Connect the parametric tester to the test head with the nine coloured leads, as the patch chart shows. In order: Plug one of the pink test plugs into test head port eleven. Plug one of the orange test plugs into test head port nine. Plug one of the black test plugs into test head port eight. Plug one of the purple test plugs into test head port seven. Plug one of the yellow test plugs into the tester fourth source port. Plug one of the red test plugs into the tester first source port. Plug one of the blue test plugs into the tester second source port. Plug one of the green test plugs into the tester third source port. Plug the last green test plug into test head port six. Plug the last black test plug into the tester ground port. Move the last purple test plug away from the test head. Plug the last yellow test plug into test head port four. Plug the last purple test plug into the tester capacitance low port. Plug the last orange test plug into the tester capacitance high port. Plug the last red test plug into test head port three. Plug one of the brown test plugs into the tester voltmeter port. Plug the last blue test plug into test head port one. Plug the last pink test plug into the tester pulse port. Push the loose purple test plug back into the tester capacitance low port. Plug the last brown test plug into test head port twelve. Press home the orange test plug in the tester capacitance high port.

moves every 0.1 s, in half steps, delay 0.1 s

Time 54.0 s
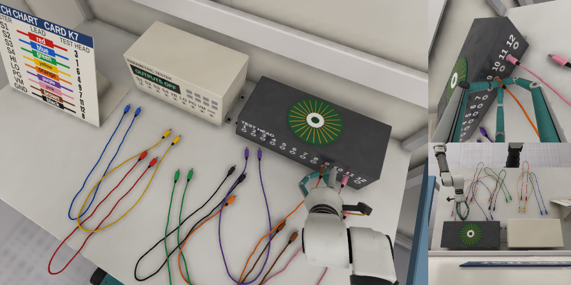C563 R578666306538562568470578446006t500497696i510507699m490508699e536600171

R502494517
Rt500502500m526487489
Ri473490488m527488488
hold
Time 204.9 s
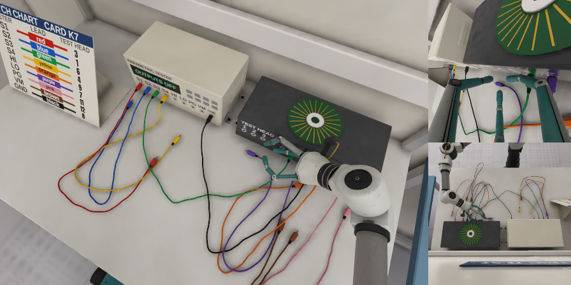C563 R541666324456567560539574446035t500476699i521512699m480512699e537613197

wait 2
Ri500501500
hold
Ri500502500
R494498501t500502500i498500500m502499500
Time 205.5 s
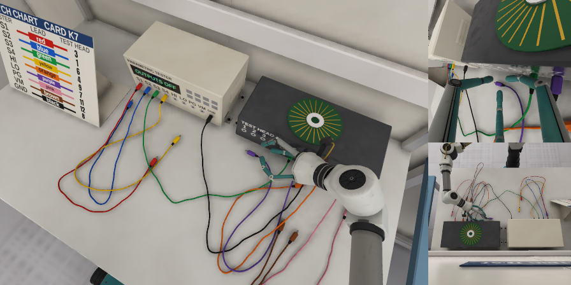C563 R539667325457567560540574446035t500476699i521511699m480512699e537614197

R482504506497500497500t500505500i496499500m504498500
R468510513495498497500i496498500
R455518518493496494500t500502499i497498499m503498499
R448524521493496494500t500506498i491495497m508495497e497494530
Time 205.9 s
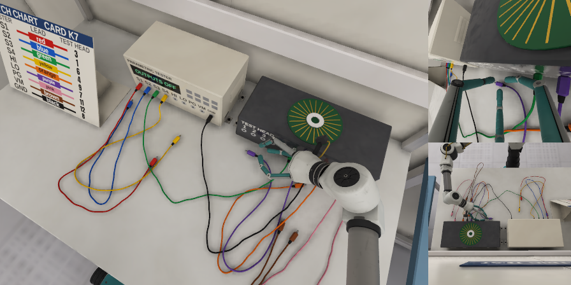C563 R537668326457569558541572445026t500481699i517510699m483510699e537613198

R455528516493496494500t500501500i499500500m500500501e497498524
R471528512t500502500i498499500m502499500
R485528505t500497502i504502502m496502502
R491528502t500498501
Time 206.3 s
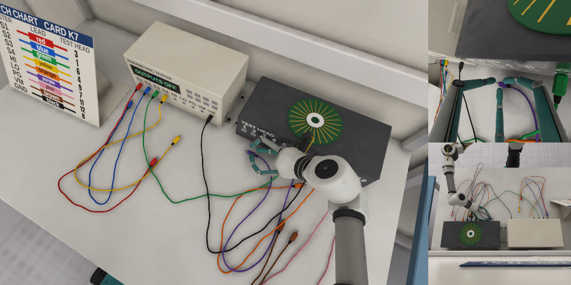C563 R531673328458572555544569443020t500483699i514508698m486508699e537613201

R494520499
Rt500503500i498499500m502499500
R496504499t500505500i496498500m504498500
Rt500505500m504498500
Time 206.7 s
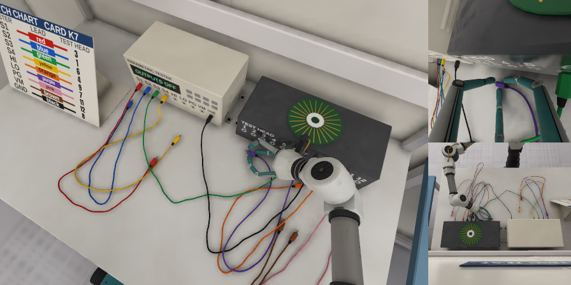C563 R530677328458572555544569443021t500483700i514508699m485508699e537614202

R498502500t500505500i496498500m504498500
R498502500t500505500i500501500m500501500
Rt500501500i498500500m502501500
Rt500504498i493498498m507498498
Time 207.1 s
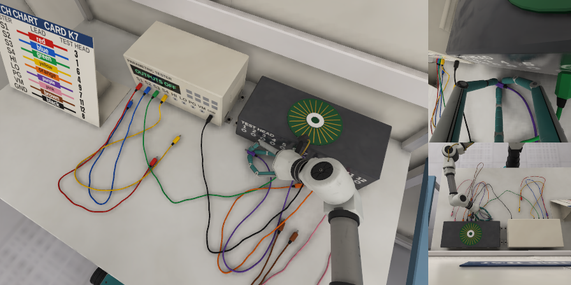C563 R531677328458572555544569443012t500489699i512505699m487505699e537615202

Rt500507497i489495496m512495496
Rm511496496
R496500499t500505498
Ri490497497
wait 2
R488492481
R477482464500502500500
R465464457502508500500
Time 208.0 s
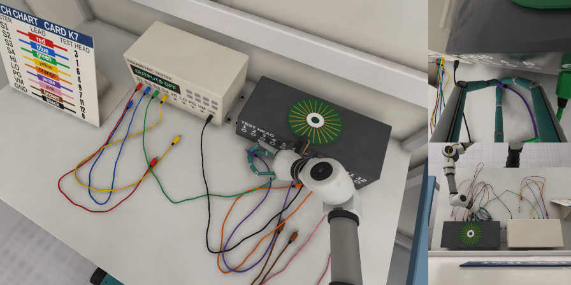C563 R530677328458572555544569443009t500491698i511504699m488504699e537615201

R459448462504514501500t500503500m511497497
R454456479508526502500t500501500i490498496m511496496
R448472496511534505500i489498496
R443490505513542505500m511497496
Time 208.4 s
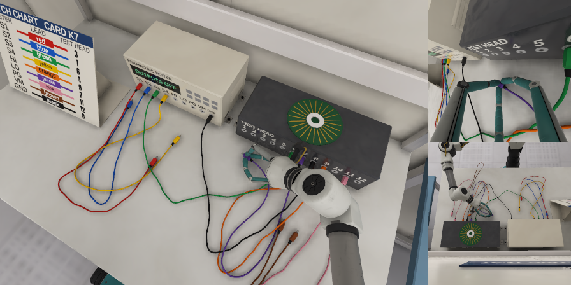C563 R525672322462571559539571441007t500493698i511504699m489504699e538612191

R442496511515544506500e500486465
R442498511515546506500i489499497
R442498511515544506500
R446498512513540505500
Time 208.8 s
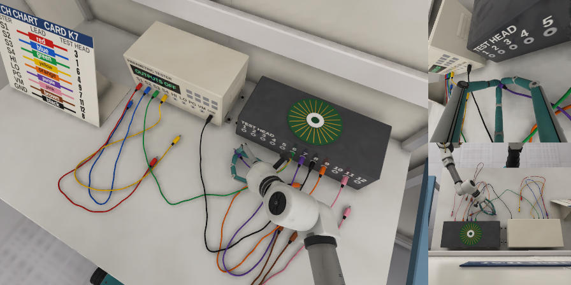C563 R518671325476565572523576439007t500493698i510504698m489504699e538609184

R446500510511536505500
R453504510511532505500m512497496e499468520
R461518508509526504500i488499496e499498524
R474532506507522504500t500500501e502516519
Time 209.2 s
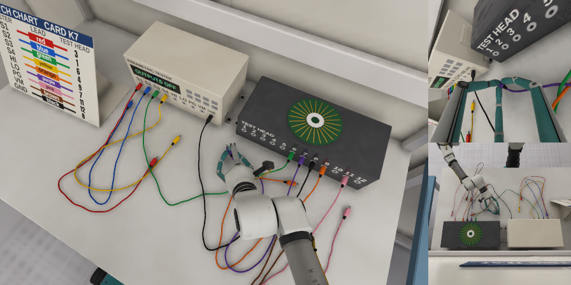C563 R511671327491559580508581441008t500493698i511504699m489504699e538602186

R485536505
R491532502
R496518501t500500499
R496508499
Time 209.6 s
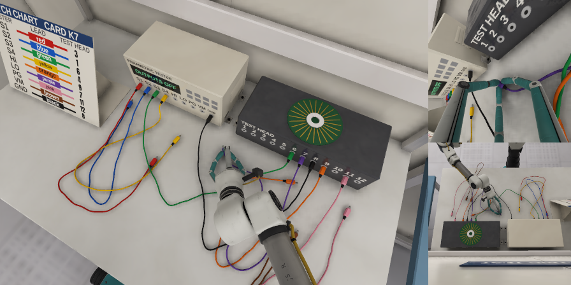C563 R508676328497557582502582443008t500493699i511505699m489505699e538605189

Rm512497496
hold
hold
R496498499i488500496m511498496
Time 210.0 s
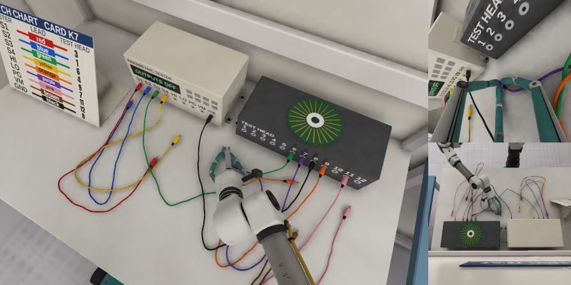C563 R508677328497557582502582443008t500492698i511504699m489505699e538605189

Ri489500497m510498497
Ri495500498m505499498
R496496499i501500500m499500500
R496494499t500499500i501501500m499501500
R496490499m501500500
R494478499t500498500m500501500
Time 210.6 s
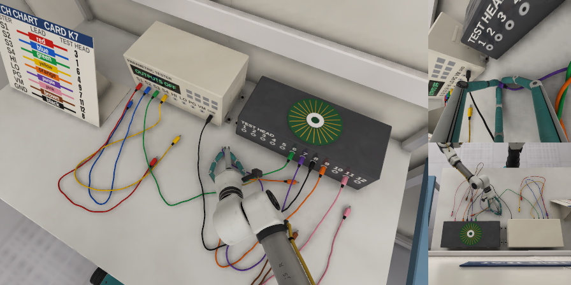C563 R508677328498557582502582443011t500492698i513505699m487505699e538605190

R494462499t500497500i501502500m498501500
R490436491t500490501i507506500m492505500
R485412484500502500500t500487501i510508500m490507500e496472474
R459406480498510500500t500489501i508507500e497466485
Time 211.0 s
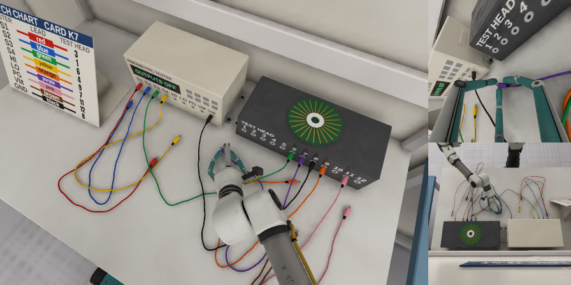C563 R507671328498557582502582443023t500485698i517508699m483509699e538604188

R429418480494522501500i502502501m498502501e496460519
R401446485489534502500t500498501e492464570
R389466493489544502500m502499500e487462612
R382480495489548502500e475458646
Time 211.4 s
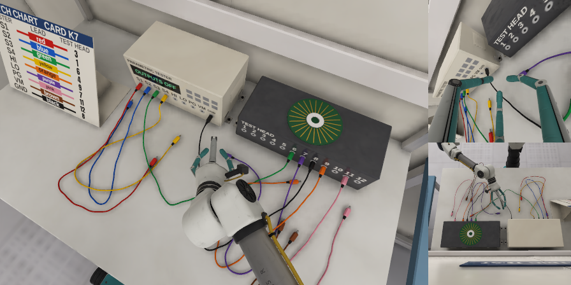C563 R497659325507560580494580440036t500476699i521512700m478512700e537598190

R382488497491548502500e455456668
R379492499489550502500
R381494499489550502500
R391508510489544502500
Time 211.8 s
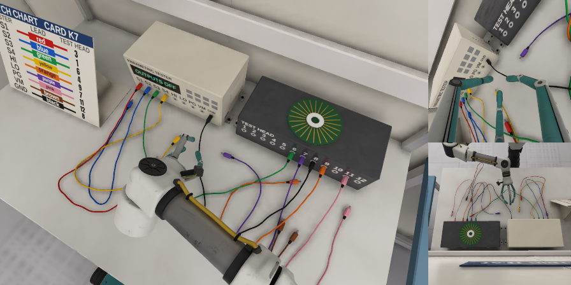C563 R480658324526565572476576440035t500476700i521512700m479512699e531591216

R406530524492538500500
R436546537494526501500
R464550539e453526571
R485538529
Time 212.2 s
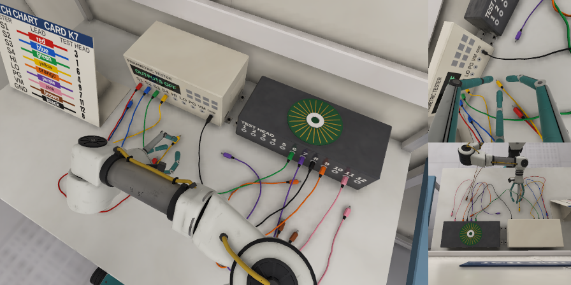C563 R467663328539568562464573442035t500476700i521512700m479512699e517589243

hold
hold
hold
hold
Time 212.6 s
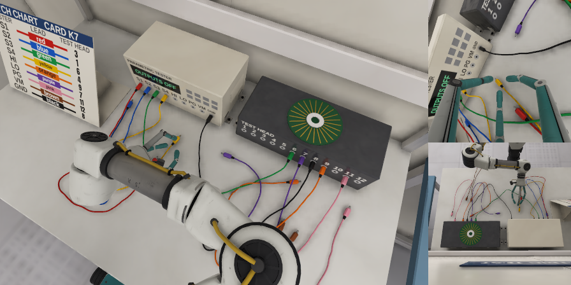C563 R466667330540568561463573442035t500476700i521512700m479512699e514592248

hold
R497504514t500504500i496498500m503498500
R497512530500502500500t500505500i495497500m504498500
R496522542
R497528549t500504499i495497498m504498499
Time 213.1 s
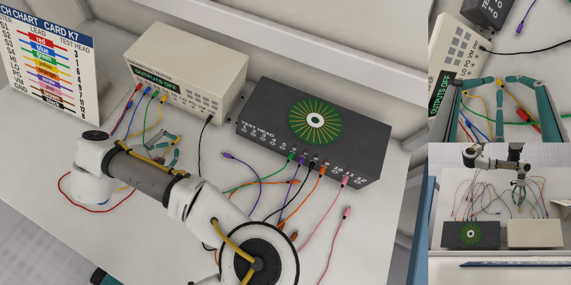C563 R466668332540568561463573442029t500479700i518510700m482511699e513593249

R497530538t500501500i500500499m501499500
R497530524i501500500
R497530512i502501501
R497526503
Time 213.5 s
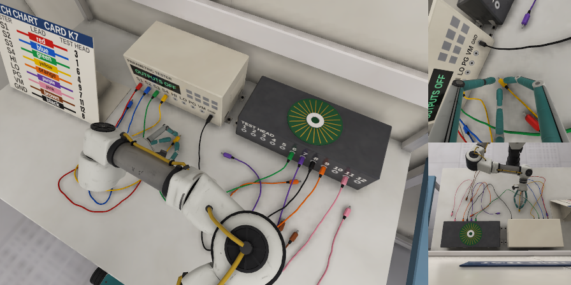C563 R466673339540569561463573442024t500482699i516509699m484509699e510596253

R498520500
Rt500503500i498499500m502499500
R498504500t500505500i496498500m504498500
Rt500505500i496498500
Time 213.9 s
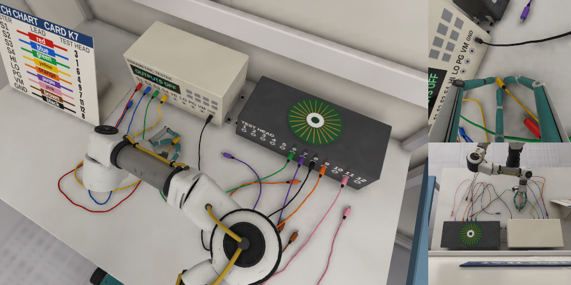C563 R466677339540568561463573443023t500482700i516509699m484509699e510599253

R498502500500502500500t500505500i496498500m504498500
R498502500t500505500i496498500m504498500
Rt500504500i496498500
Rt500502499i496499499m503499499
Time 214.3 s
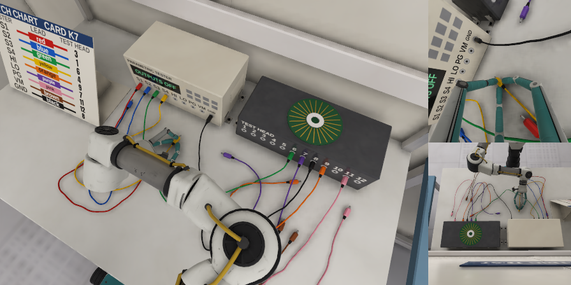C563 R466677339540568561462573443012t500489700i512505699m488506699e510599253

Rt500506497i491496496m508497496
Rt500507497i490496496m510496496
hold
Rt500505498
hold
Ri490497496
R497486497e501486496
R497466497
R497434497
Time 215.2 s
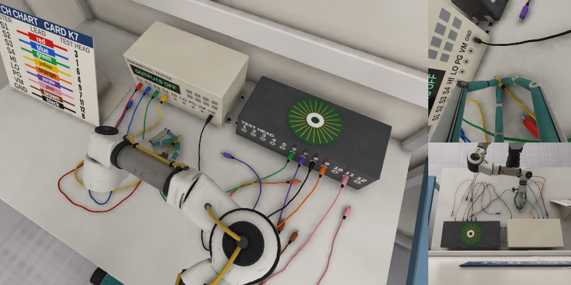C563 R466677339540568561462573443008t500492698i510505699m489505698e510599254

R497402497t500503500m511497497
R497378495
R499362494e507428469
R516366485502498498500i489497496m511496496
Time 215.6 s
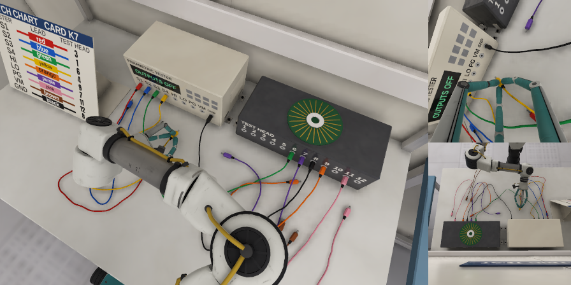C563 R466664339540568561462573443008t500493698i511505699m489505699e511592251

R543382473t500502499
R575412460503496497500
R602446448505494497500
R618474441505492497500m511497496
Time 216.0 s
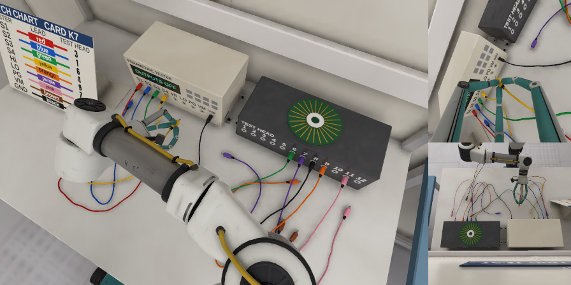C563 R471645336540567562463574443008t500493698i510505699m489505699e515582242

R625490436505492497500e582524350
R627496437505492497500e574534347
R627498437505492497500e563538342
R625498436505494497500i489497496m512497496e551546339
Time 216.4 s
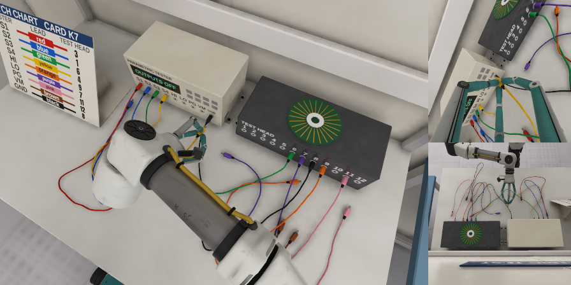C563 R492642326538565566467576444008t500493698i510505699m489505699e529585219

R625498436505494497500e539550339
R625500436505492495500e527550340
R627502439505492495500e516554342
R617522445505494497500i488498496e507556362
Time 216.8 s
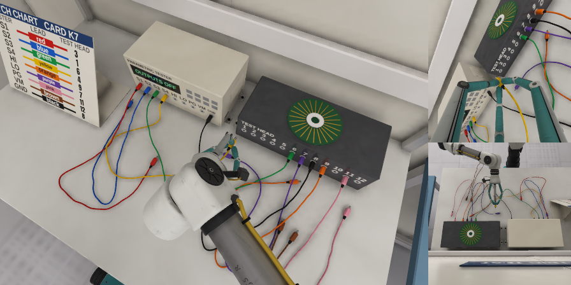C563 R512642316536563569470578445008t500493698i510505699m489505699e536592193

R600554459505494497500e500556391
R573588478e499548434
R544610496t500501500i489497497m511498496
R521608507
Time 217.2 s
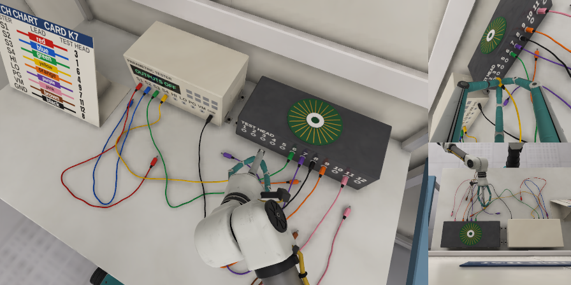C563 R530649310535560572473580446008t500493698i510505699m489505699e537600175

R508592508i489497496m512498496
R503562507i488497496
R500532502
R498512502
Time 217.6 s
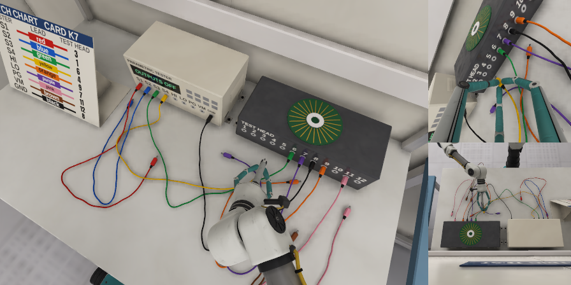C563 R533665311535560572474580446008t500493698i510505699m489506699e537605176

Ri489497496
hold
R496498499
R498498502t500503499i486496495m515496494
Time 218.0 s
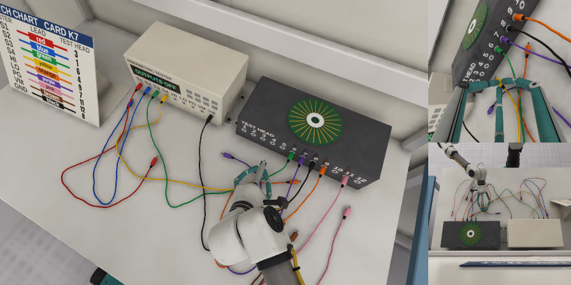C563 R533667311535560572474580446008t500493698i510505699m489506699e537605176

R505494513498498502500t500505498i483495493m518495493
R514492528493496503500
R524488547491494504500m518495493
R530490556491494504500e501482549
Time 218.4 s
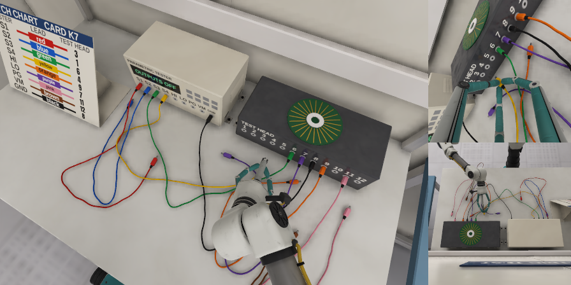C563 R535667313533562571474579444007t500494698i510505699m489505699e538605178

R530490556
R524494547m518496493
R517494535t500503499
R511498523
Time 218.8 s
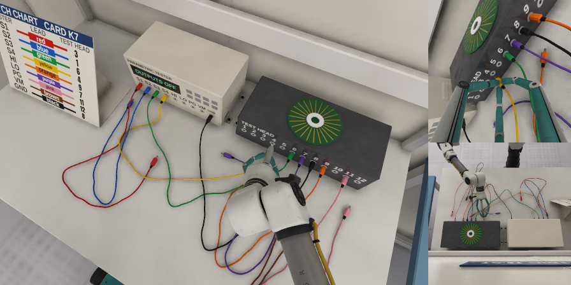C563 R539666322531565570474576441007t500494698i510505699m489505698e538602186

R509500516
R505500513
R504500511
R504498511i483495493
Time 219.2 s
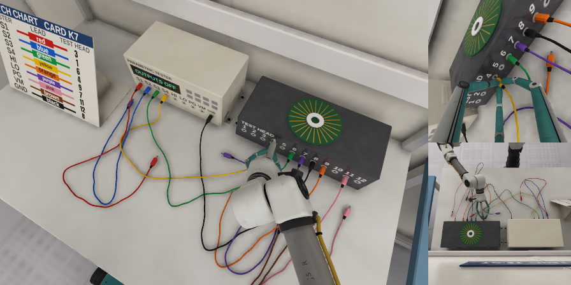C563 R541666325531565570474576441007t500494698i510505699m490505698e538602189

R502498509
Rt500502500i483495494
hold
hold
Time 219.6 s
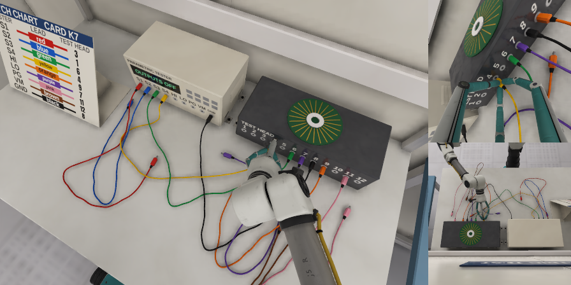C563 R542666326531565570474576441007t500495697i510507698m490507698e538602190

R501496506t500507498i475490490m526490489
R502496509t500508497i473489488m527489488
R504496511m528489487
R503496513
R505496513t500506498i475489489m526490488
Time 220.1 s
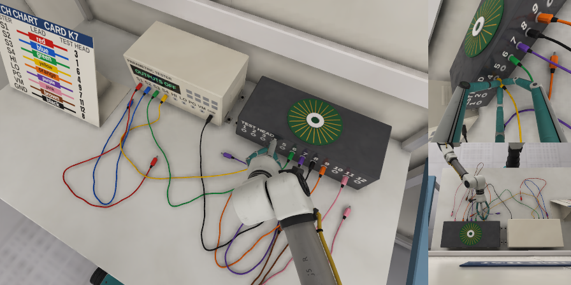C563 R542666326531565570474576441006t500497697i510507698m490507698e538602190

R505496515
R507496516t500504499
hold
R505498513
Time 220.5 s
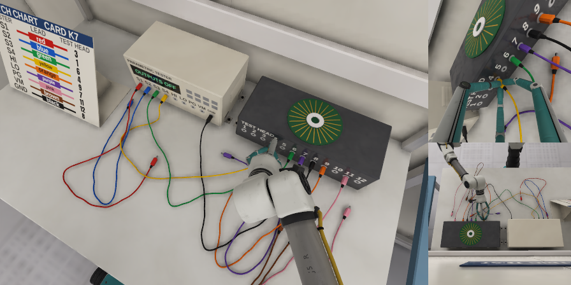C563 R542666327531565569474576440006t500498696i509508698m490508698e538602191

Ri474488489m528490488
Rm527490488
hold
hold
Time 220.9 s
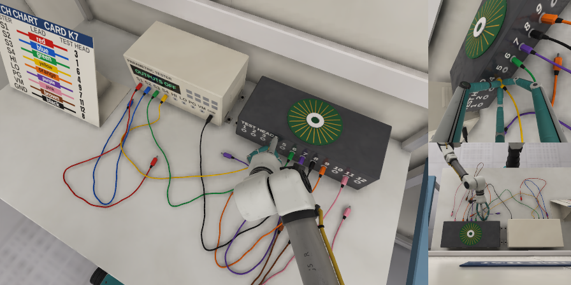C563 R543666328531565569474576440006t500498697i509508698m490508698e538602192

R499498504t500501500i487494495m514495495
R498498502t500500499i500500501m500500501
R497496497t500499500i501500500m499500500
R493492494t500498500i501501500m499501500
R489480485t500497500i501501499m499501499
R483466478t500499500i499500499m501500499
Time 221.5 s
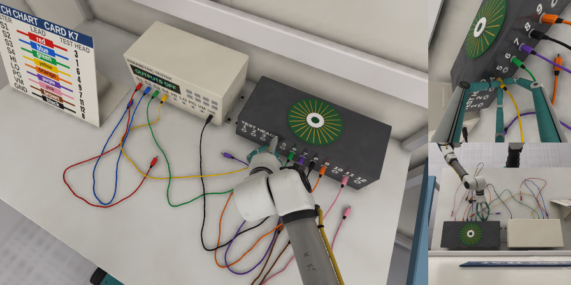C563 R542666328531565570474576441009t500497696i512509699m487508699e538602191

R479456468500496500500t500492501i504502500m496503500
R477456466500490500500t500484503i509504501m490505501
R480468473498476500500t500484502i508503501m491504501
R483480486498464502500t500490502m496501501
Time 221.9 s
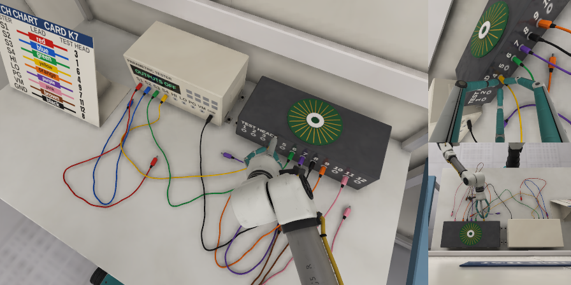C563 R540660324530565570475576440022t500487698i516511699m483511699e538601187

R486488497498456500500t500496500
R489494502500454500500t500498500i501500500e500514473
R491494504500452500500t500499500
R495494505500452500500
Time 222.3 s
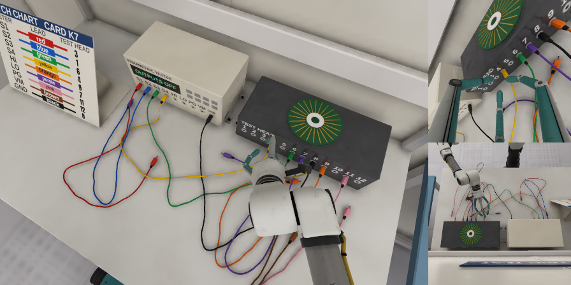C563 R536658323514566574488575435034t500477699i520512699m479512699e538603181

R494494507500450500500
R492496508502450500500
R492496508502450500500
R490496508502450498500
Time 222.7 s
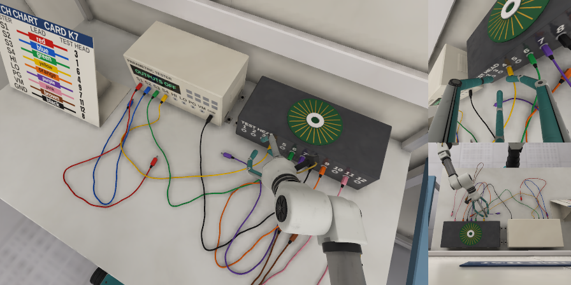C563 R535658323494567574506574433035t500476699i521512699m479512699e538606180

R490494508500450498500
R490494510500450500500
R490496510500450500500
R488496509500452500500
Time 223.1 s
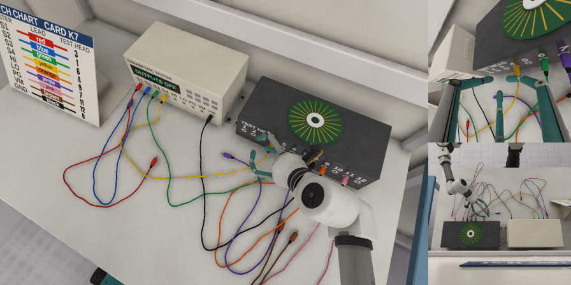C563 R532658325474567569524574437035t500476699i521512699m479512699e538610186

R488496509500452500500
R488496509500452500500e493508574
R489496512500452500500
R489496512500452498500
